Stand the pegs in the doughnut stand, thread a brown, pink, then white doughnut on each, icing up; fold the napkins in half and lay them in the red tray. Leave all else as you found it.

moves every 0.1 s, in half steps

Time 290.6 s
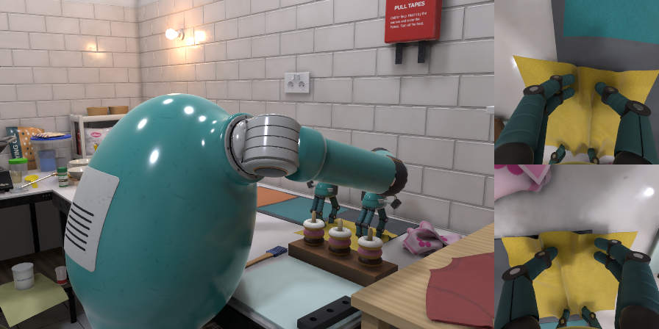C511 R593615557493600495423491436052t500462646i512532647m488532647e578552488 L564614592492600495579509561030t500537646i512490647m488490647e495543597

Ri500491502m500492502
Ri500490501m500491501
Ri500488499m500489500
Ri500487498m500488499
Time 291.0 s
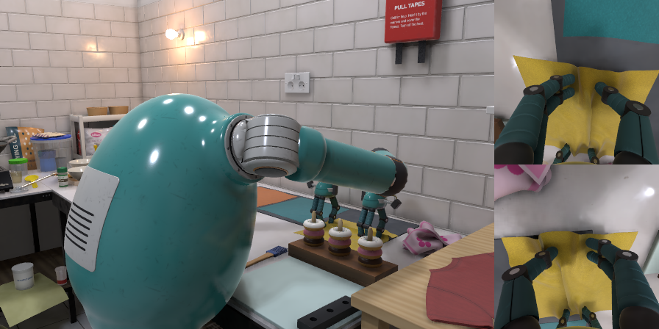C511 R593615557493600495423491436042t500463646i512522648m488523648e578552488 L564614592492600495579509561030t500537646i512490647m488490647e495543597

Ri500488498m500488498
Rm500490499
hold
hold
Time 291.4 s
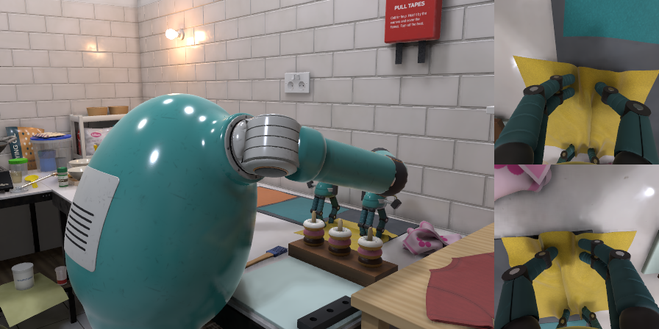C511 R593615557493600495423491436030t500463646i512510646m488510647e578552488 L564614592492600495579509561030t500537646i512490647m488490647e495543597

hold
R502508501
L501508503
hold
R500508500
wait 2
Lt500484500
hold
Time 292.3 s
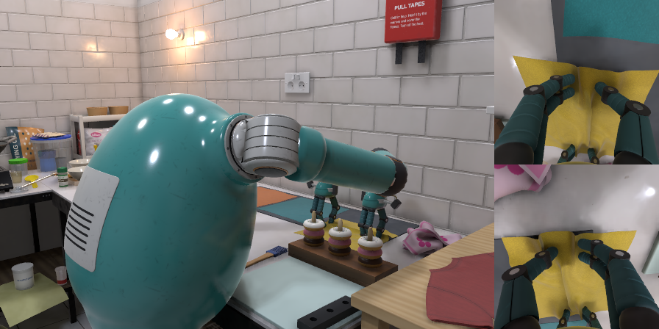C511 R593615557493600495423492437029t500463645i512510646m488510647e578552488 L564614592493600495579509561029t500536646i512490647m488490647e495543598

Lt500486500
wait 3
Lt500494500
hold
hold
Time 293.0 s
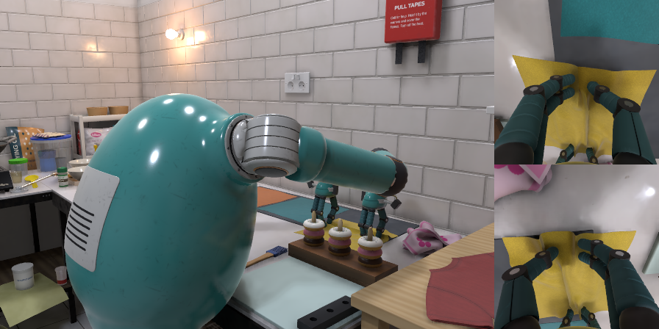C511 R593615557493600495423492437029t500464645i512510646m488510647e578552488 L565614593493600495579508561017t500524647i512490647m488490647e495543597

Lt500495499
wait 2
Rt500515501 Lt500493499
Rt500513501 Lt500491499
Rt500514501 Lt500489499
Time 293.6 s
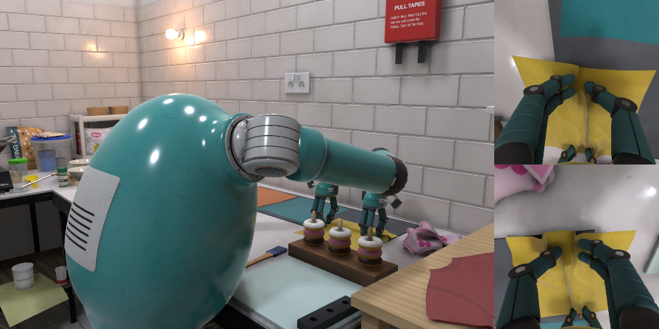C511 R594615558494600495423492437022t500470647i512510646m488510647e578552488 L565614593493600495579509561012t500519646i512490647m488490647e495543597

Rt500516499 Lt500490499
Rt500517498 Lt500491498
Rt500518497 Lt500491498
Rt500515497 Lt500491498
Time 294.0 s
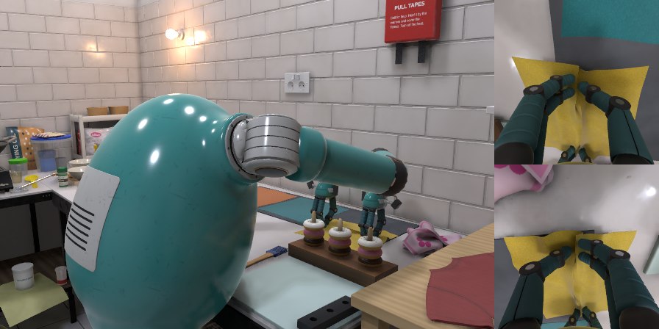C511 R594616558493600495423492436005t500487645i512510646m488510647e578552488 L564615593492600495579509561003t500510645i512490647m488490647e495543597

Lt500491498
Lt500491497
hold
hold
hold
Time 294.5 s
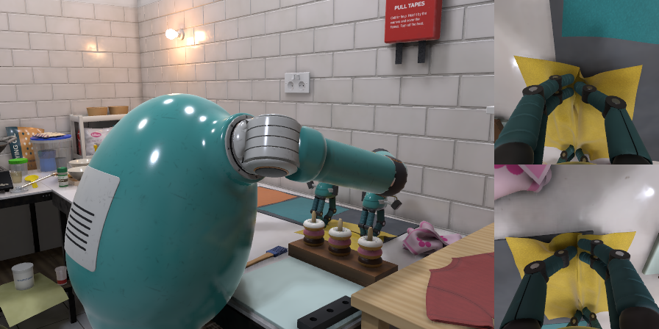C511 R593616557493600494423491437001t500492645i512510646m488510647e578552489 L564615593492600495579510561000t500505644i512488647m488489647e495543597

Rt500503501i500496500m500493499 Lt500502501i500506500m500506500
hold
Rt500499500i500495500 Li500507499m500507499
Ri500494500m500492499 Li500508499m500508499
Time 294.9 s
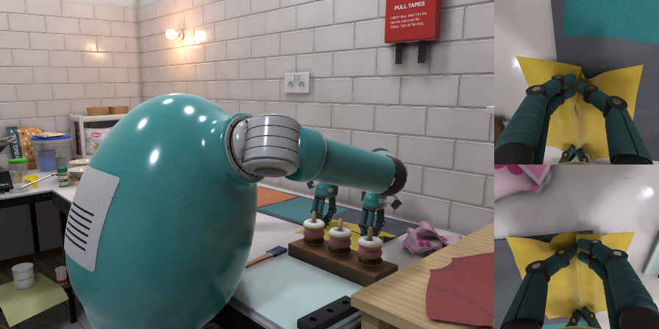C511 R593615557493600494423491437000t500491646i512508647m488508648e578552489 L564615592492600495579510561000t500508646i512492648m488491648e495543597

Ri500494499 Li500508499m500503499
Ri500493499m500497499 Lt500498499i500504498m500504498
Rt500504499i500496499m500495498 Lt500492497i500508496m500508497
Rt500509497i500493497m500492496 Lt500487494i500511494m500511495
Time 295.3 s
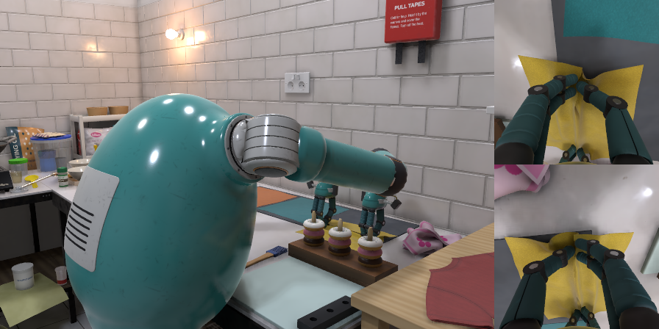C511 R593615557493600494423490437000t500489646i512506648m488506648e578552489 L564614592492600494579510561000t500507646i512494647m488492648e495543597

Rt500514494i500490495m500488495 Lt500485493i500512494m500513494
Rt500515493i500488494m500487494
hold
Ri500490495
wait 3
R502502501 L501502503
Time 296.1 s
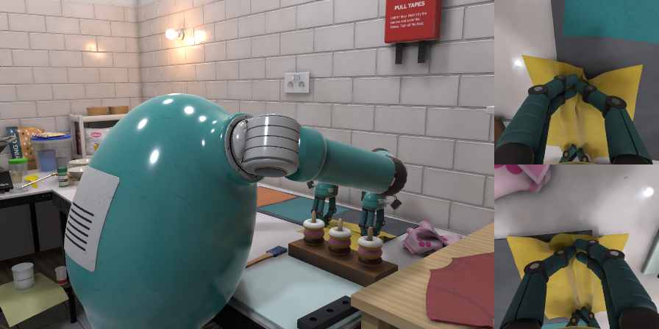C511 R593615557493600494423491436000t500491646i512504647m488506648e578552489 L564614592492600494579510561000t500506645i512495647m488493647e495543597

R502498501 L501496503
R502492501 L501490504
R502484501 L499486502
R500482500 L500482500
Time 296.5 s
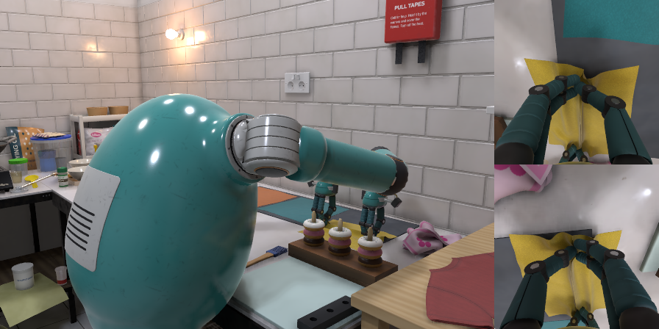C511 R593614557493600494423491437000t500492645i512504646m488505648e579552488 L564613593492600495579510561000t500505645i512497646m488495647e495542598

R499482497 L500482500
R499484497 L500484500
R501484498 L498486499
R500486500 L498486499
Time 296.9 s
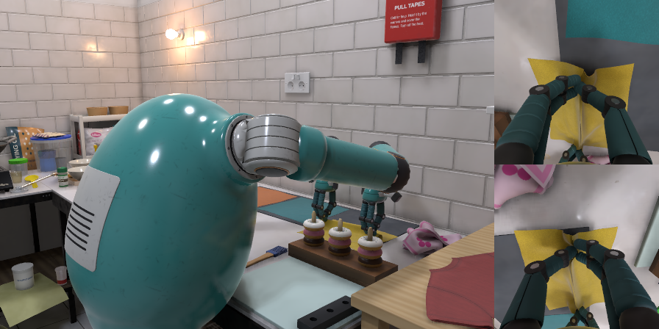C511 R593610557493600494423491437000t500492645i512504646m488505648e580550488 L564609593492600495579510561000t500505645i512498645m488495647e494540599

R500488500 L500486500
R500494500
L500498500
R500500500
hold
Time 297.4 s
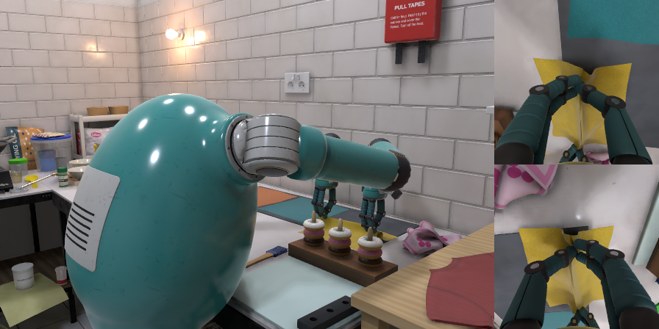C511 R593608557493600494423491437000t500492645i512504646m488505648e580549488 L564607592492600495579510561000t500505645i512498645m488495647e494539599

hold
hold
R500496500 L500496500
R500490500 L500490500
R498484499501498498500 L500482500501498498500
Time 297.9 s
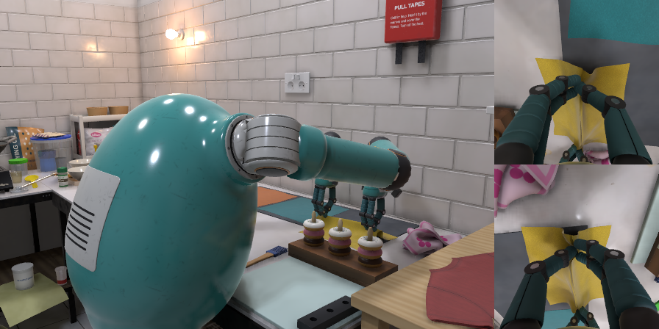C511 R593606557493600494423491436000t500492645i512504646m488505647e580549488 L564605592492600495579509561000t500505645i512498645m488495647e494538599

R499480497 L498480499
R499472497503500499500 L498474499501500498500
R498468499503500499500 L500470500501500498500
R501464498 L500464500503498497500
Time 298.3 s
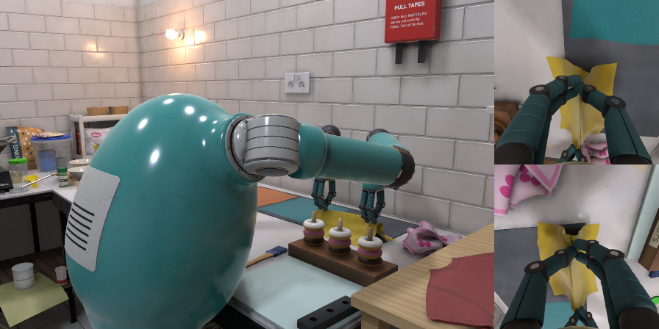C511 R593600557494600496424493436000t500492645i512504646m488505647e581547486 L564599592494600495578507562000t500505645i512498645m488495646e493535601

R498462499501500498500 L498462499503498497500
R498460499501500496500 L498460499503498497500
R498458499503498497500 L497460501
R499458497503498497500 L498458499501498498500
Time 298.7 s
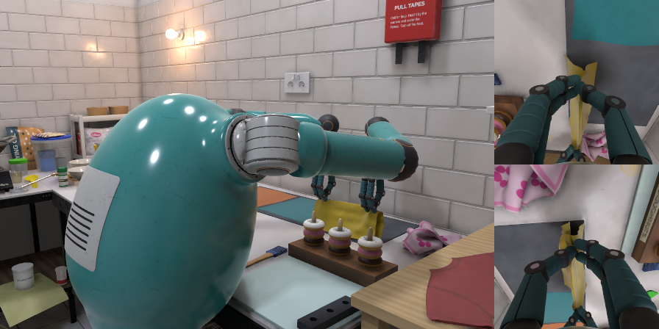C511 R593591557497600498424496435000t500492645i512504646m488505647e583543485 L564590593496600498578504563000t500505645i512498645m488495646e491531603

R499460497 L498458499501498496500
R498462499501500496500 L500462500
R498462499 L500464500503500499500
R499468497503500499500 L498468499503498499500
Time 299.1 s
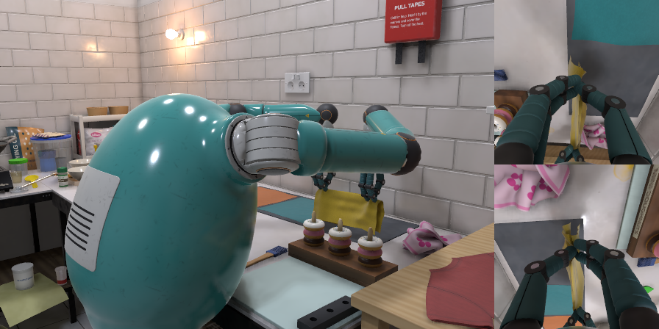C511 R592583557499600499424498435000t500492645i512504646m488505647e584539485 L563582592498600499577502563000t500505645i512498645m488495646e490526604

R500472500503500499500 L498472499
R500478500 L500478500501500498500
R500482500 L500482500501500498500
hold
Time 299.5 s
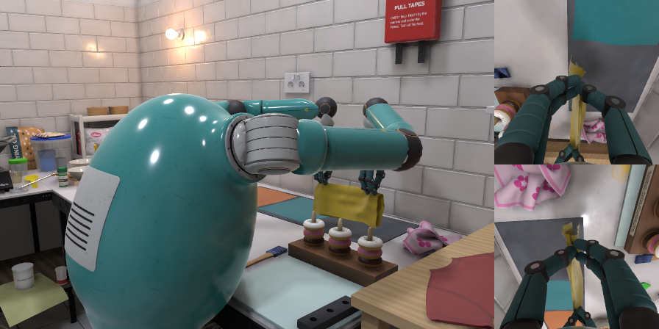C511 R592579557499600500424499435000t500492645i512504646m488505647e584537484 L563578592500600500577501564000t500505645i512498645m488495646e489523604

R500498500501500498500
hold
hold
hold
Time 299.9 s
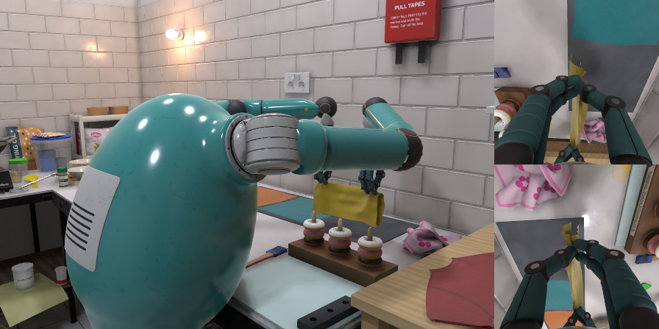C511 R592578557500600500424500435000t500492645i512504646m488505647e584537484 L563577592500600500577501564000t500505645i512498645m488495646e489523604

hold
hold
hold
hold
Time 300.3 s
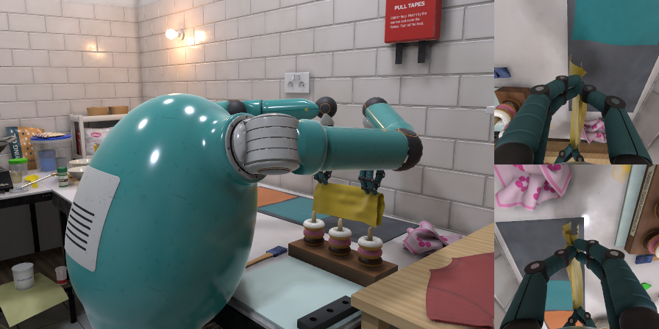C511 R592578557500600500424500435000t500492645i512504646m488505647e584537484 L563578592500600500577501564000t500505645i512498645m488495646e489523604

R494496498e504488493 L496496499
R489494494e507484492 L491492497
R485488493e506484489 L483490494
R479488493e505486491 L479488493
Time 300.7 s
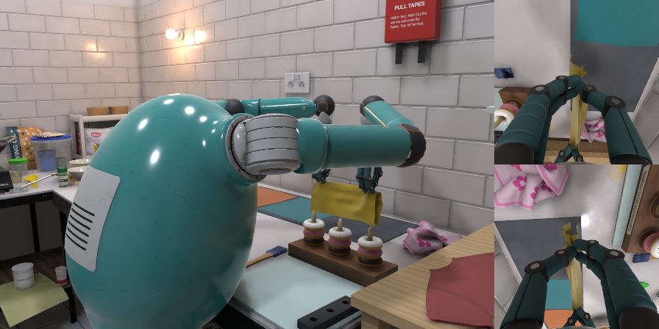C511 R590577556500600500424500435000t500492645i512504646m488505647e585534483 L561576591500600500577500564000t500505645i512498645m488495646e488523606

R476484490e506488489 L475486492
R472484489e506484487 L472484489500500500500
R470482488e506476487 L470482488
R470482488e506480489 L470482490
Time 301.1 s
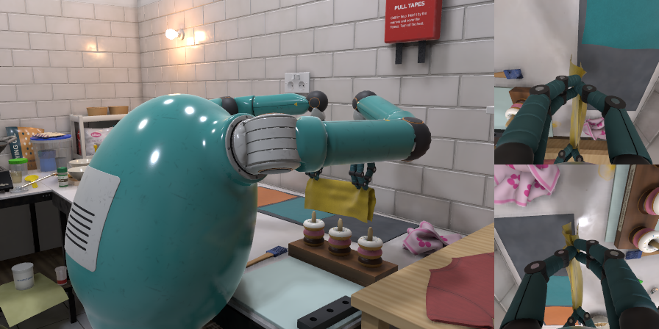C511 R584573553501600500424501435000t500492645i512504646m488505647e587530480 L555572589500600500577500564000t500505645i512498645m488495646e483521609

R474486489e503484491 L473486491
R480488491e503484492 L479488493
R484488492e502482494 L484488492
R487494494499500502500e502486494 L487494494
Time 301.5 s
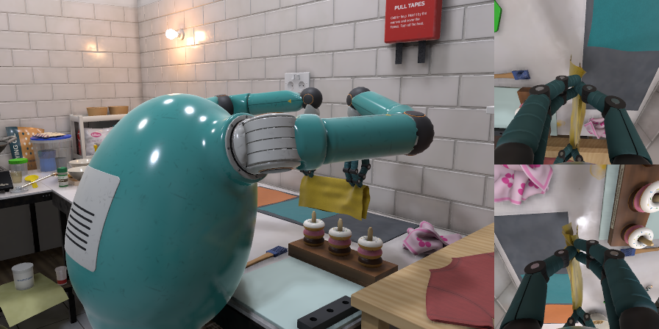C511 R579571551500600500424500435000t500492645i512504646m488505647e587527479 L550570587500600500577500564000t500505645i512498645m488495646e480519611

R492494497 L492496497
hold
hold
hold
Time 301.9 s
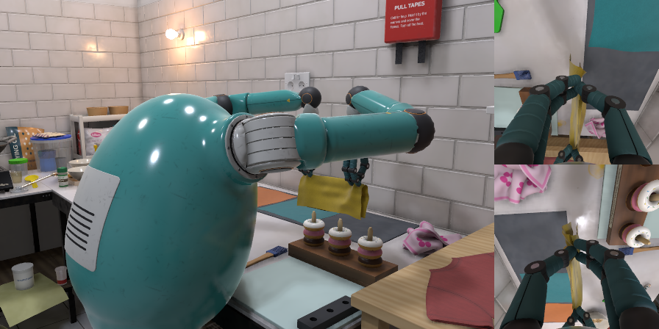C511 R579570551500600500424500435000t500492645i512504646m488505647e587526478 L550569587500600500577500564000t500505645i512498645m488495646e479519611

hold
B499501500
B497504500
B494508500
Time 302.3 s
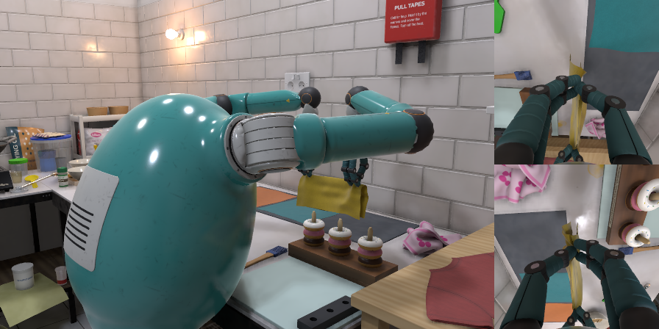C511 R578570551500600500424500435000t500492645i512504646m488505647e587526478 L549570587500600500577500564000t500505645i512498645m488495646e478519611

B492512500
B489515500
B486518500
B484522500
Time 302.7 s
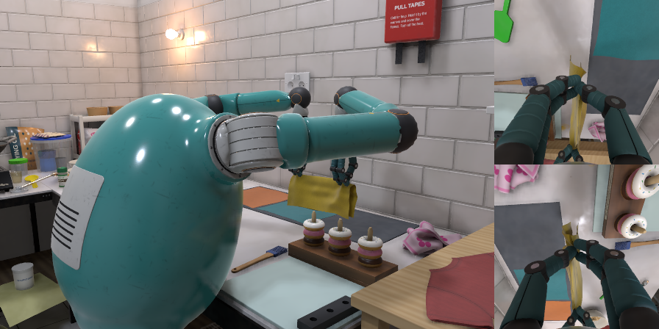C511 R569570554500600500424500435000t500492645i512504646m488505647e579526480 L540570590500600500577500564000t500505645i512498645m488495646e471519613

B482525500
B480527500
B478530500
B476533500
